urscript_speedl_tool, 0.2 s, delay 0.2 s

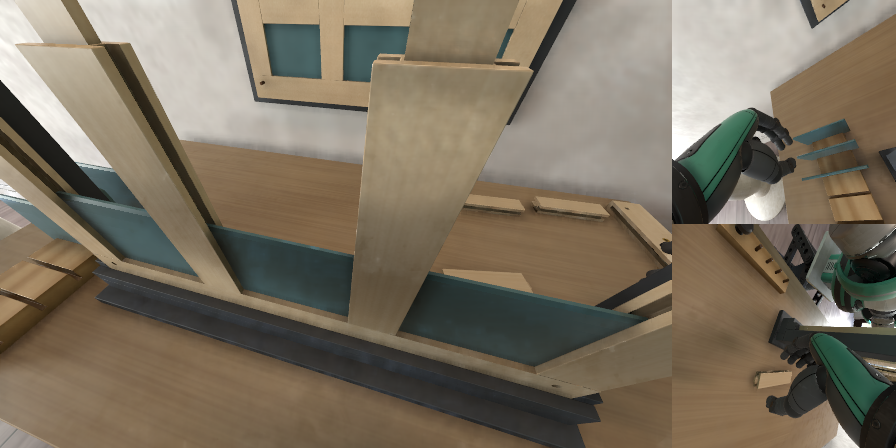R 389 220 143, -21 85 49, -60 28 -75, 60, tips 15 9 124, 21 85 126, 4 85 125, -13 85 122, -28 87 109. L -504 75 326, -3 100 -9, -4 -9 -100, 18, tips 15 -30 124, 24 -63 125, 7 -63 126, -10 -40 66, -21 -39 60. Base. Head 0 24. Camera 1106, 0 71 71, 100 0 0

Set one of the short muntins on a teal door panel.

speedl(in_tool([-0.147, 0.027, 0.166, -0.35, 0.48, -0.75]), a=5) # right
rq_move(94) # right
set_thumb([0.000, 0.000, 0.000]) # right
set_index([0.000, 0.000, 0.000]) # right
set_middle([0.000, 0.000, 0.000]) # right
set_ring([0.000, 0.000, 0.000]) # right
set_little([0.000, 0.000, 0.000]) # right
speedl(in_tool([0.000, 0.000, 0.000, 0.00, 0.00, 0.00]), a=5) # left
rq_move(207) # left
set_thumb([0.000, 0.000, 0.000]) # left
set_index([0.000, 0.000, 0.000]) # left
set_middle([0.000, 0.000, 0.000]) # left
set_ring([0.000, 0.000, 0.000]) # left
set_little([0.000, 0.000, 0.000]) # left
set_base([0.000, 0.000, 0.00])
set_head([0.00, 0.00])
